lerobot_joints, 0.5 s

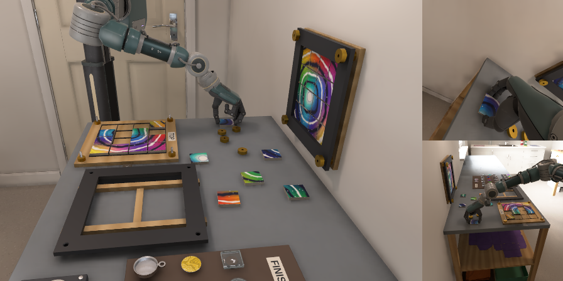R joints 83 72 -104 92 79 -33 12, 569 -352 15, 0 1 -100, 97 25 1, 43, tips 15 14 124, 24 73 125, 6 73 125, -10 41 58, -22 40 52. Torso joints 665. Base. Camera 718 -1346 452, -18 87 -46, 98 21 2
{"j1.pos": 82.6, "j2.pos": 71.7, "j3.pos": -103.6, "j4.pos": 92.4, "j5.pos": 78.8, "j6.pos": -32.6, "j7.pos": 12.3, "grip.pos": 45, "thumb_x.pos": 14.8, "thumb_y.pos": 14.5, "thumb_z.pos": 124.2, "index_x.pos": 23.6, "index_y.pos": 72.7, "index_z.pos": 125.3, "middle_x.pos": 6.2, "middle_y.pos": 73.0, "middle_z.pos": 125.4, "ring_x.pos": -9.9, "ring_y.pos": 41.0, "ring_z.pos": 57.7, "little_x.pos": -21.5, "little_y.pos": 40.4, "little_z.pos": 52.2, "t1.pos": 665.3, "forward.pos": 0.0, "left.pos": 0.0, "turn_left.pos": 0.0}

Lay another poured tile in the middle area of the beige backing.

{"j1.pos": 86.4, "j2.pos": 82.7, "j3.pos": -99.5, "j4.pos": 106.1, "j5.pos": 62.3, "j6.pos": -43.5, "j7.pos": 38.7, "grip.pos": 30, "thumb_x.pos": 15.1, "thumb_y.pos": 24.4, "thumb_z.pos": 123.4, "index_x.pos": 22.9, "index_y.pos": 68.5, "index_z.pos": 124.3, "middle_x.pos": 6.1, "middle_y.pos": 68.8, "middle_z.pos": 124.2, "ring_x.pos": -9.9, "ring_y.pos": 42.8, "ring_z.pos": 55.4, "little_x.pos": -21.5, "little_y.pos": 41.4, "little_z.pos": 51.2, "t1.pos": 665.3, "forward.pos": 0.1, "left.pos": 0.0, "turn_left.pos": 0.0}
